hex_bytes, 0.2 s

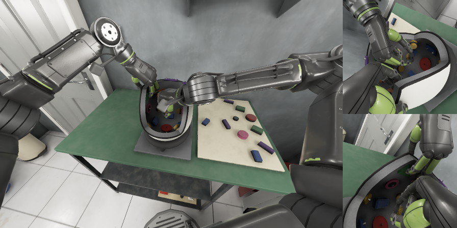R -30 315 354, -18 97 16, -58 -23 78, 10, tips 15 28 125, 15 64 126, 6 43 72, -10 41 64, -22 40 58. L -105 256 416, -11 91 40, -95 -22 23, 26, tips 10 -24 123, 26 -65 126, 3 -64 126, -10 -43 56, -22 -41 51. Base. Camera 506, 0 68 73, 100 0 0

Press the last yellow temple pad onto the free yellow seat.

6F98936A371C746773EC4800800800800800800800800800800800800800800800800800800800800800E26800800800800800800800800800800800800800800800800800800
